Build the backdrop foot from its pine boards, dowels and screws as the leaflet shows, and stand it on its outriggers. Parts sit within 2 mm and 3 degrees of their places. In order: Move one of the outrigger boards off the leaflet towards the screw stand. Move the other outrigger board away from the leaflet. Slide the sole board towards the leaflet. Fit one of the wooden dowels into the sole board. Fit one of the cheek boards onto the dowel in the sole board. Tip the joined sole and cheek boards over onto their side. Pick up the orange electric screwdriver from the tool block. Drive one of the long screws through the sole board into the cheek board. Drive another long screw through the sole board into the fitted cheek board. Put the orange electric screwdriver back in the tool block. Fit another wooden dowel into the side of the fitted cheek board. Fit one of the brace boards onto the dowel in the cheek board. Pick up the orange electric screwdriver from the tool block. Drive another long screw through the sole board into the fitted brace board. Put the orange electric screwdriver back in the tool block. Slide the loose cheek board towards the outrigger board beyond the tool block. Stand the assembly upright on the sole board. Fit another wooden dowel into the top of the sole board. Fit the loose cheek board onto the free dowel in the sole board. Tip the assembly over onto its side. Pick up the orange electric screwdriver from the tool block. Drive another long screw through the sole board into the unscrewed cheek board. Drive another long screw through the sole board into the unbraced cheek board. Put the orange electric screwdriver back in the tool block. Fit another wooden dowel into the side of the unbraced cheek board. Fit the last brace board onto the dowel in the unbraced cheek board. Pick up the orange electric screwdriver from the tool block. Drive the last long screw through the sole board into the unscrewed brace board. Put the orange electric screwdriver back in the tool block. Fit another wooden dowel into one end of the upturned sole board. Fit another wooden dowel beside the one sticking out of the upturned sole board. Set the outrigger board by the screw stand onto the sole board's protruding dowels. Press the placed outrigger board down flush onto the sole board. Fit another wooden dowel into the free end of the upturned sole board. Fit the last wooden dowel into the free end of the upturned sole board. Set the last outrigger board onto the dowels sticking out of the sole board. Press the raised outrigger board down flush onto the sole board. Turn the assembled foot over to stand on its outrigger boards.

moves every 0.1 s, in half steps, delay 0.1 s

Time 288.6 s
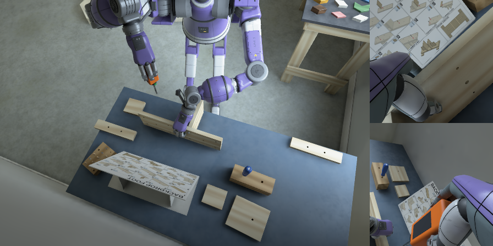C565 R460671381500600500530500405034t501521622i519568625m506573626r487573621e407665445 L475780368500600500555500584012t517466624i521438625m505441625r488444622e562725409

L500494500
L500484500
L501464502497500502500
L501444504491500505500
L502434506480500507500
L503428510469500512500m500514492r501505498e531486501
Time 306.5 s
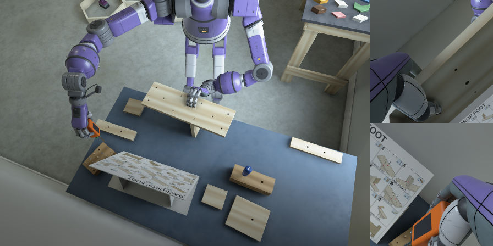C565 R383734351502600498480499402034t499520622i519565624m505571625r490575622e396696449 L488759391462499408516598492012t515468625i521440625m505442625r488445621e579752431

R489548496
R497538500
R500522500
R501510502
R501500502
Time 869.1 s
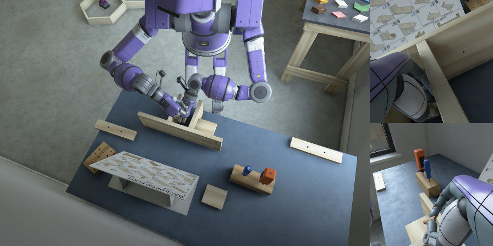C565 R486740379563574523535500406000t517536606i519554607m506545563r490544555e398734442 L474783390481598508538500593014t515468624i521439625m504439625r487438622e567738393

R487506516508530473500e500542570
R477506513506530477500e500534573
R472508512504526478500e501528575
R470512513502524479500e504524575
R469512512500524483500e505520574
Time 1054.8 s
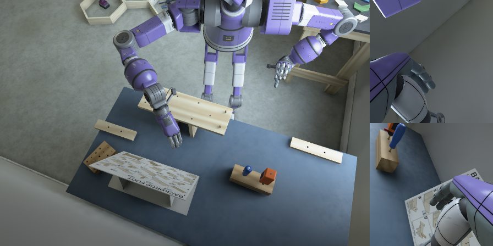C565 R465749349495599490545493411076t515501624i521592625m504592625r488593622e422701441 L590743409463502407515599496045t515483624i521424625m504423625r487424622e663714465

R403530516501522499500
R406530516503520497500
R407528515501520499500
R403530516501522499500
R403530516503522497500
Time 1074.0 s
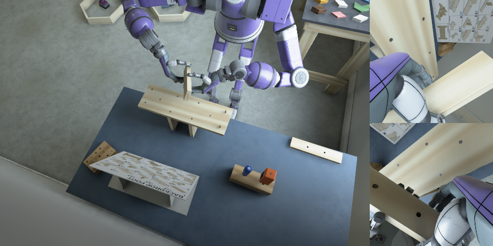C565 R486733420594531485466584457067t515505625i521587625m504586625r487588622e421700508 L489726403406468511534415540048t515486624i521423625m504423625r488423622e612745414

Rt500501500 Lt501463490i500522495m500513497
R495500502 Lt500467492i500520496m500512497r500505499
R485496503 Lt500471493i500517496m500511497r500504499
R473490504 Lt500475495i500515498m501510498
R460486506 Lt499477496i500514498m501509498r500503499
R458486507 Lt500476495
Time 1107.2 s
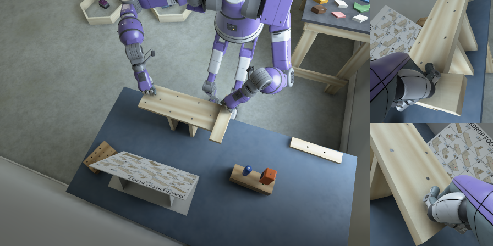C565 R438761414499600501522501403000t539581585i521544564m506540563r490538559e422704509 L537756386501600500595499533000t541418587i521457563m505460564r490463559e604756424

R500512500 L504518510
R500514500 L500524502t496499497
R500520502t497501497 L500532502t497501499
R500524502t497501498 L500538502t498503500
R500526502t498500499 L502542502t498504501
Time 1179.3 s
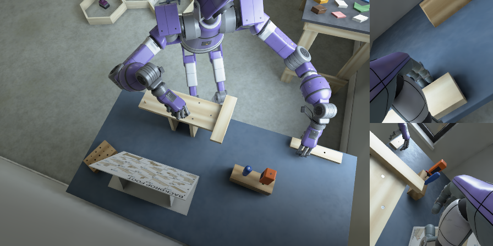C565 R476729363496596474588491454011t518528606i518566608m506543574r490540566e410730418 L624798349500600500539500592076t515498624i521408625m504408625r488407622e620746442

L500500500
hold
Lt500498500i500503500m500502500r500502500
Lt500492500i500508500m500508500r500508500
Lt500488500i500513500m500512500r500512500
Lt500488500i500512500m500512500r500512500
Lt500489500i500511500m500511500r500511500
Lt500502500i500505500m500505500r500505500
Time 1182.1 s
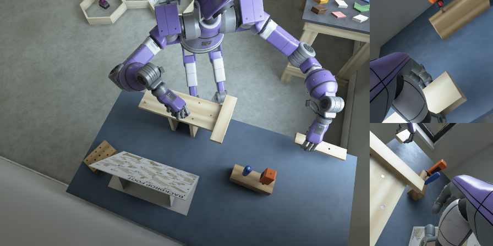C565 R476729363496596474588491454011t518528606i518566608m506543574r490540566e410730418 L624783349500600500539500592048t516485624i521422625m504422625r487422621e623740442

L518486525t499471493m501509498
L532476544
L545468559
L550464569
L553460571
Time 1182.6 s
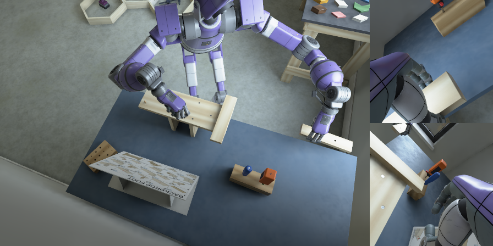C565 R476729363496596474588491454011t518528606i518566608m506543574r490540566e410730418 L632777360500600500539500592048t515485624i521423625m504422625r487422621e629738451

L553462568
L550466566
L535474549
L523482532
L511492514
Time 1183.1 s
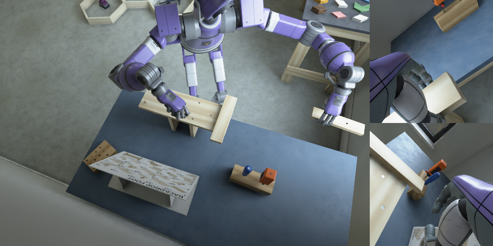C565 R476729363496596474588491454011t518528606i518566608m506543574r490540566e410730418 L645768377500600499539500592048t515486624i521423625m504422625r488422621e637731468

L503498503
hold
hold
B500500499
B498499490
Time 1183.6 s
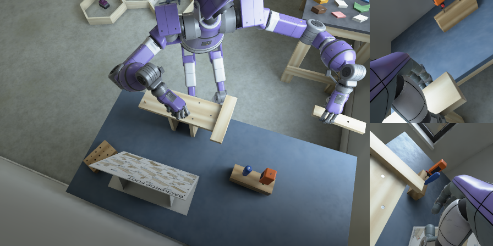C565 R476729363496596474588491454011t518528606i518566608m506543574r490540566e410730418 L645768377500600500539500592048t515486624i521423625m504422625r488422621e637731468

B496497473
B493495456
B491494444
B491494441
B492495444
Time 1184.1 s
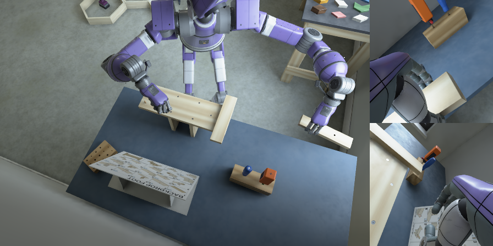C565 R455729372492596475581491442011t518528606i518566608m506543574r490540566e399730433 L624768362500600500552500585048t515486624i521423625m504422625r488422621e630731455

B494496456
B496497473
hold
hold
hold
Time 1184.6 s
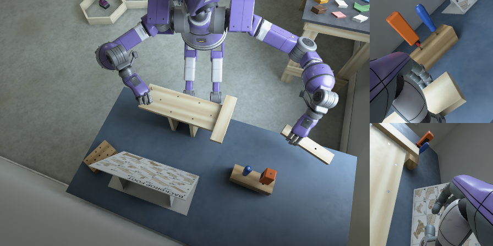C565 R439729382490596476574491433011t518528606i518566608m506543574r490540566e389730452 L606768352500600500562500579048t515486624i521423625m504422625r488422621e621731442

hold
hold
L494486504499502502500
L488470508500504504500
L479446513499506508500
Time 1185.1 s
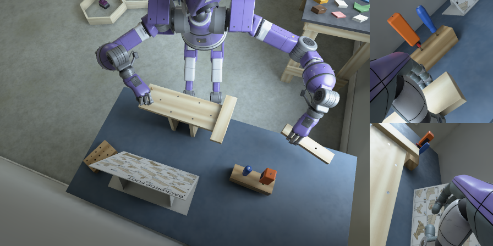C565 R439729381490596476574491433011t518528606i518566608m506543574r490540566e389730452 L605766353499600500562501578048t515486624i521423625m504422625r488422621e621730442

L470428517500508511500t502470493r501504500
L464416521501510513500
L462412522501512513500
L462412520501512513500
L462410520500510515500
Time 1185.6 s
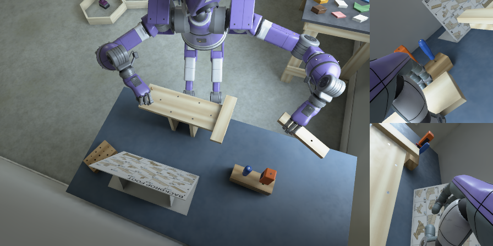C565 R439729381490596476574491433011t518528606i518566608m506543574r490540566e389730452 L596745358488599501569508572048t515486624i521423625m504422625r488422622e622726442

L464414521500510515500
L462412522500512515500
L462414520501512513500
L462414520501510513500
L456428524499512517500
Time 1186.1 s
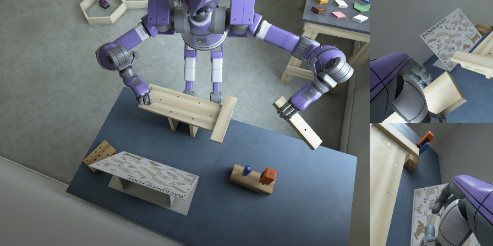C565 R439729381489596476574491433011t518528606i518566608m506543574r490540566e389730452 L585721364474597503574518565048t515486624i521423625m504422625r488422622e620722436

L448440529500516520500
L436466535500520524500
L427488540499522528500
L421498544500522530500
L419500545501522531500
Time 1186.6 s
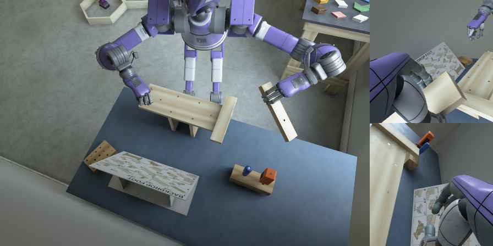C565 R439729381490596476574491433011t518528606i518566608m506543574r490540566e389730452 L565710375453588509578537550048t515486624i521423625m504422625r488422622e618724435

L416504546501524533500
L417506544499524532500
L417508544500524530500
L417512544501524531500e477556492
L420518541500524530500
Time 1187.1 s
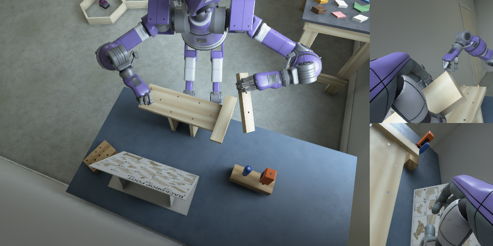C565 R439729381490596476574491433011t518528606i518566608m506543574r490540566e389730452 L543711387434572522574557534048t516486624i521423625m504422625r488422622e617733436

L423524540500522530500
L423528540500522529500
L428528538501520527500
L446522528500516520500
L466514518499510513500
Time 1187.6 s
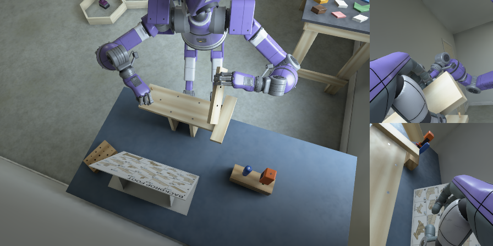C565 R439729381490596476574491433011t518528606i518566608m506543574r490540566e389730452 L522717398423553537562576521048t516486624i521423625m504422625r488422622e608750434

L483506510
L497500503499502502500
L500500500499500502500
hold
L500500500500500500500
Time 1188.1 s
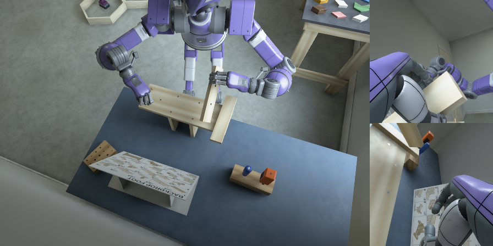C565 R439729381490596476574491433011t518528606i518566608m506543574r490540566e389730452 L519718400422549539559579518048t516486624i521423625m504422625r488422622e605754434

hold
Rt500498505i499504506m500500505r500500501 Lt499470493m500509498r500504499
Rt500487514i498516515m499505523r500499514
Rt499472518i499529516m498528544r498508537
Rt498466512i501531509m498552544r497544553
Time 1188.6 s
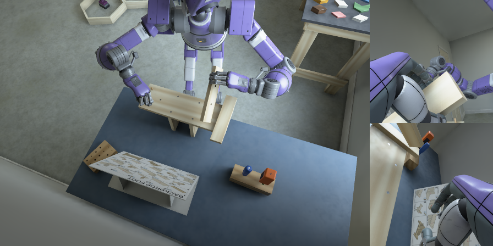C565 R439729381490596476574491433025t518520616i516578620m505544589r490539575e389730452 L519718400422549539559578518048t516486624i521423625m504422625r488423622e605754434

Rt498473503i504521501m499552526r496560540
Rt498486498i504510499m500537507r498551517
Ri503503499m500518500r501529500
Rr501513498
hold
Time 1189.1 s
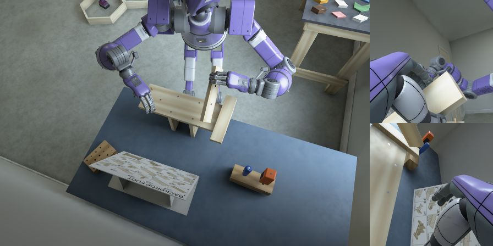C565 R439729381490596476574491433096t515488623i520605624m504605625r487603623e389730452 L519718400422550539559578518048t516486624i521423625m504422625r488423621e605754434

hold
hold
R497492501506504496500t500510502i500491502m500495500r500496500
R495482502514510493500m500490500r500490500
R490468502525516487500t500509501i500492501m500489500r500489500
R484456502534522482500t500504500i500496500m500495500r500496500
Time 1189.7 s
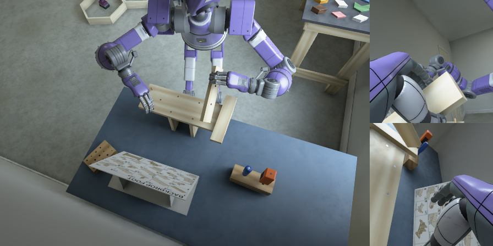C565 R439727382491598481571493430090t515495624i521599626m504602625r487602622e390729450 L519718400422550539559578518048t516486624i521423625m504422625r488423621e605754434

R482448501538526480500t500503500i500499500r500497500
R483448503539528480500t500517501i500491501m500495500r500499500e509442475
R483450503539528480500t500504500i500499500m500499500e503434488
R479446504542528479500t500496499m500499500e507436490 L502498501
R480448504540528479500t500491499e509440491
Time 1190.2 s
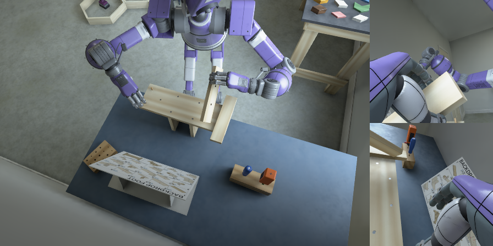C565 R434712384512597520550511414071t515507625i521592626m504594625r487595622e394712442 L519718400422550539559578518048t516486624i521423625m504422625r488423621e605754434

R480452504540528479500e508442497 Le496506498
R485458504539528480500e511452494
R492464503539528480500e516468488
R509480504539528480500e514484484
R521492503542528479500
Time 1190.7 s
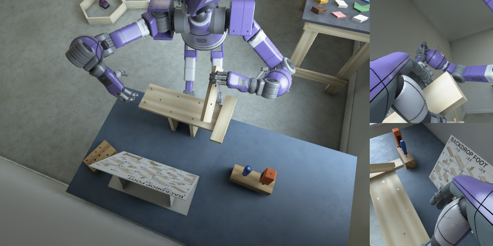C565 R432700386540578548531537413079t515500624i521594626m504594625r487595622e397702439 L519718400422550539559578518048t516486624i521423625m504422625r488423621e604755433

R530500502541528477500
R531508503540528479500 Lt498470493i500517497
R532506506540528479500
R532506506540528479500
R534506507542530479500
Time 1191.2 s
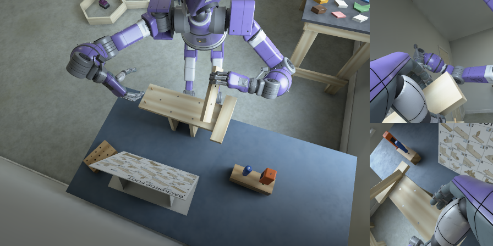C565 R440699388565549558521562424079t515500624i521594626m504594625r487595622e397705438 L519718400422549539559578518048t515486624i521423625m504422625r488422621e604755434

R534506507540528479500
R534506507541528477500e482524520
R533506508540528479500
R535508509542528479500
R535506509542528479500
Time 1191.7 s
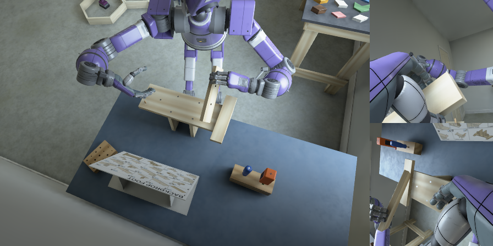C565 R451699389586511549519583448079t515500624i521594626m504594625r487595622e393712442 L519718400422550539559578518048t514486624i521423625m504422625r488422621e604755434

R535506509543530478500
R537508510540528479500
R544518509540528479500
R555532509539528480500
R565548507537526481500
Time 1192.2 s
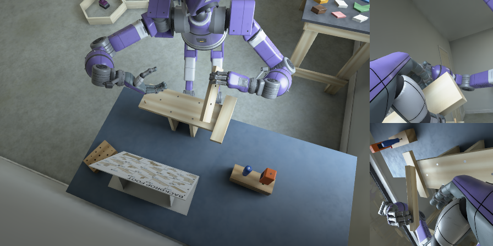C565 R462701391595477522527594478079t515500624i521594626m504594625r487595622e388719452 L519718400422549539559578518048t514486624i521423625m504422625r488422621e604755434

R575560505538526480500e490524526 Lt500470493
R577566504537526481500e494520519
R579568505537524481500
R579566505537524481500
R579566505537526481500
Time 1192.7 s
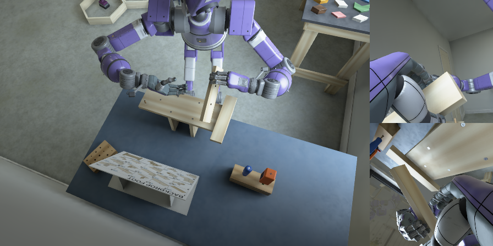C565 R484717391589457484544589505079t515500624i521594626m504594625r487595622e386728457 L519718400422550539559578518048t515486624i521423625m504422625r488422621e604755434

R578564507536526483500
R575558505533522484500
R556544503525516487500
R536528503517510492500
R517514501
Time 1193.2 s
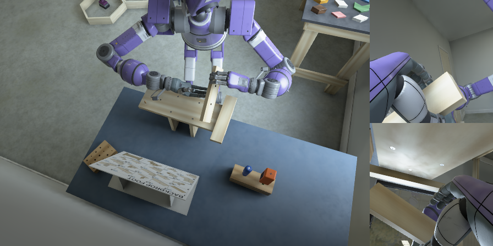C565 R502732391575453454560577520079t515500624i521594626m504594625r487595622e390733451 L519718400422550539559578518048t515486624i521423625m504422625r488422621e604755434

R506504501502502501500
R500502500 Lt501470493i499517497
hold
R500500500
R504496495
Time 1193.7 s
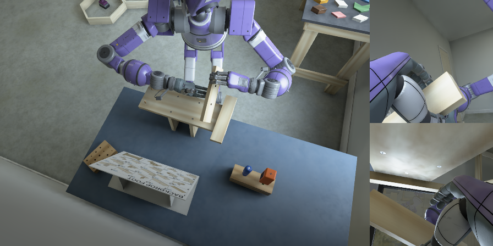C565 R503733391574454451561577520079t515500624i521594626m504594625r487595622e391732450 L519718400422550539559578518048t515486624i521423625m504422625r488422621e604755434

R512492492497500501500
R522488486
R529482480497500501500
R529482480
R524484485498500499500
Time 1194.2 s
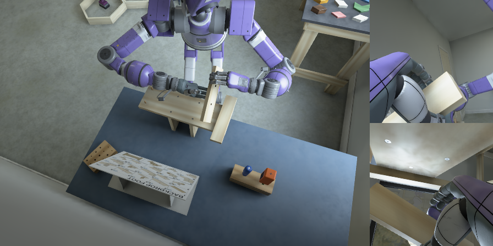C565 R508729387575454453560578519079t515500624i521594626m504594625r487595622e394728443 L519718400422550539559578518048t515486624i521423625m504422625r488422621e604755434

R517490490
R510494493
R504496495
hold
hold
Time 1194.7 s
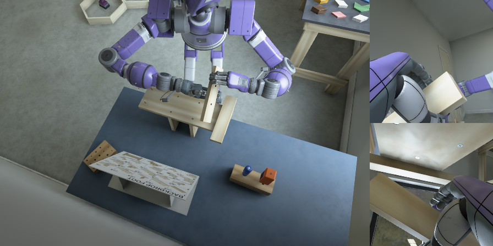C565 R512727385575453453560578518079t515500624i521594626m504594625r487595622e396726439 L519718400422550539559578518048t515486624i521423625m504422625r488422621e604755434

hold
Rt500506500i500496500m500494500r500495500
Rt500512500i500490500m500489500r500489500
Rt500512500i500489500m500488500r500489500
Rt500512500i500490500m500488500r500488500
Rt500510500i500489500m500489500r500489500
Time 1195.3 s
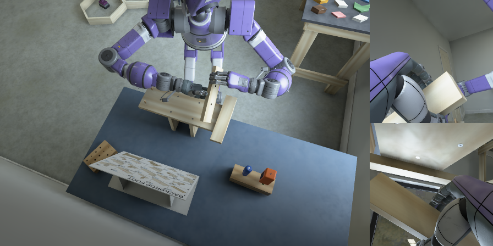C565 R512727385575453453560578518055t515512624i521583626m504582625r487583622e396726440 L519718400422550539559578518048t515486624i521423625m504422625r488422621e604755434

Rt500498500i501500500m500499500r500495500
Rt501509499i500497499m500498499
Rt502527495i500489498m500494498r500496499
Rt504541488i499478496m500489497r501494499
Rt503539488m500488497 L500500500
Rt503541486i499474494m501483496
hold
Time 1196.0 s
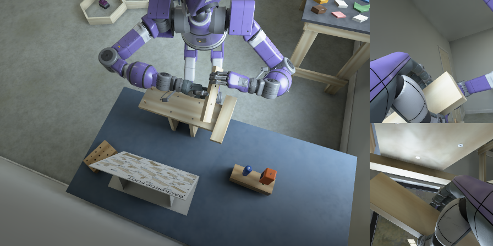C565 R512727385575453453560578518047t516517624i520579625m504580625r488580622e396726440 L519718400422549539559578518048t515486624i521422625m504422625r488422621e604755434

Ri500474494
hold
Rt503540486i500475494m500484496
Rt502537488i499477495m500485496r500494499 Lt500485498i500509499m500505499r500502500
Rt502535490i499478496m500486497 Lt501500500i500501500m500501500r500501500
Rt502534490i499479496 Lt500501500i500499500m500499500r500499500
Rt502533490m500487497r500495499 Lt500501500i500498500m500498500r500498500
Rt502532491i500480496 Lt500501500i500498500m500498500r500497500
Lt500502500i500498500m500497500r500497500
Rt501534490i500479496 Lt500507500i500492500m500492500r500492500
Li500492500
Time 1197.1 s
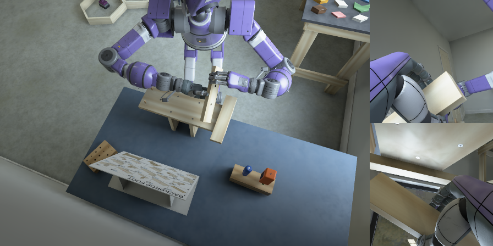C565 R512727385574453453560578518048t516516624i521579625m503579625r487579621e396726440 L519718400422550539559579518058t515490625i521417626m504417625r488417622e604755434

Li500495500
Lt500501500r500498500
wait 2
L503498497
L511494494
L522486490
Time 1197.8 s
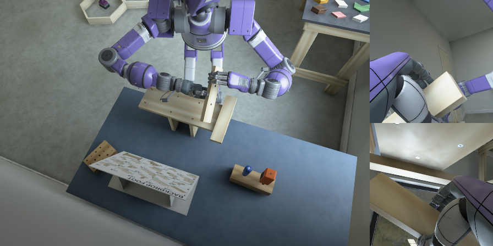C565 R512727385575453453560578518048t516516624i521579625m503579625r487579621e396726440 L520717400422550539559579518067t515494625i521412626m504412625r488412622e604755433

L533478484
L536478483
L528482486
L515490491
L506496496
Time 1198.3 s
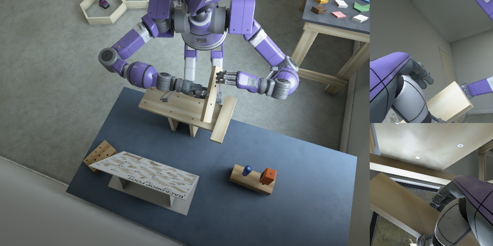C565 R512727385575453453560578518048t516516624i521579625m503579625r487579621e396726440 L528712396422550539559579518067t515494625i521412626m504412625r488412622e606751432

hold
hold
R486492502t499534490m501487497
R470482504
R447468507
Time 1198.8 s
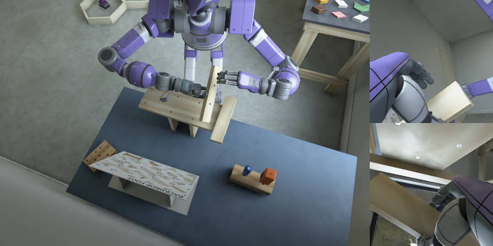C565 R508725385575453453560578518048t515516624i521579625m504579625r487579621e394726442 L528712395422550539559579518067t515494625i521412626m504412625r488412622e606751432

R431456508
R422450509e461486562
R423452510
R442462507
R463476503
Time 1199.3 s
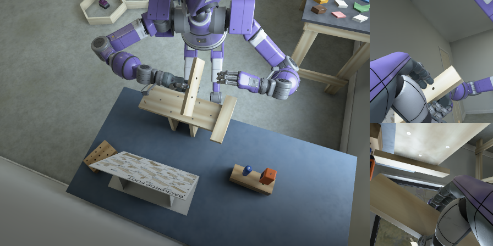C565 R490714388575453453560578518048t515516624i521579625m504579625r487580621e386724456 L528712396422549539559579518067t515494625i521412626m504412625r488412622e606751432

R482488501
hold
R500500500
hold
B499500500
B492498500
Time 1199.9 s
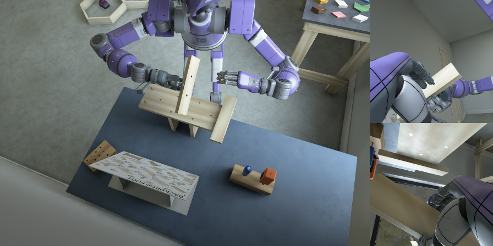C565 R487712388575453453560578518048t514516624i521579625m504579625r487580621e385723460 L528712396422550539559578518067t515494625i521412626m504412625r488412622e606751432

B479495500
B465491501
B454489501
Rt502534490i499480496 B446487500
L500498504 B445487500
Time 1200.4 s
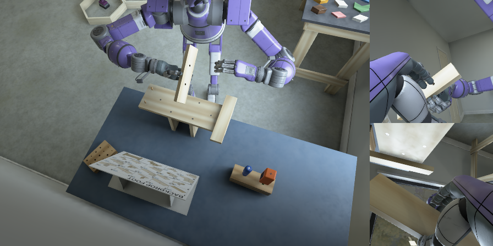C565 R485712405575453453560578518048t515516624i521579625m504579625r487580621e383723473 L526712413422549539559578518067t515494625i521412626m504412625r488412622e604751446

B448487501
B454488501
B465491500
B480495500
hold
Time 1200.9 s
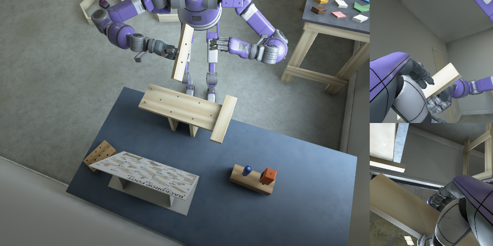C565 R482712432575453453560578518048t515516624i521579625m504579625r487579621e379723502 L523712440422550538559579518067t515494625i521412626m504412625r488412622e601751476

hold
hold
hold
hold
hold
